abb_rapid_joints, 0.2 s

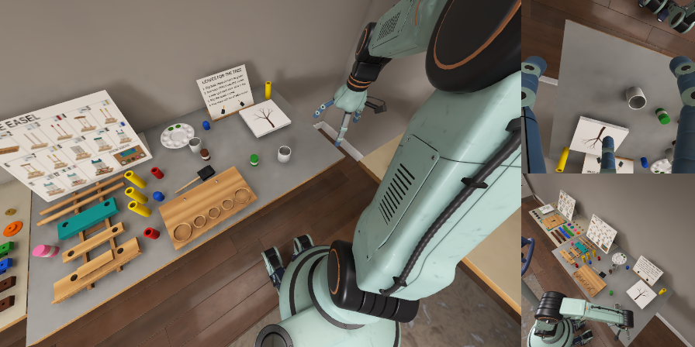R joints 31 10 104 6 58 -124, 373 -225 1007, 0 0 -100, 0 100 0, 142, tips 0 -82 147, 71 41 147, -71 41 147. Torso joints 222. Base. Head -20 60. Camera 38 187 1453, 47 -17 -87, -35 -94 0
MoveAbsJ [31.3,9.7,103.8,6.1,58.1,-124.1], vmax, fine, tool0;
g_MoveTo 142.1;
Set_thumb [0.0,-81.8,146.7];
Set_index [70.7,40.8,146.7];
Set_middle [-70.7,40.7,146.7];
Set_torso [222.5];
Set_base [0.0,0.0,0.0];
Set_head [-20.3,59.9];

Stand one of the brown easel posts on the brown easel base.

MoveAbsJ [31.1,10.3,104.5,5.6,57.5,-123.8], vmax, fine, tool0;
Set_torso [246.7];
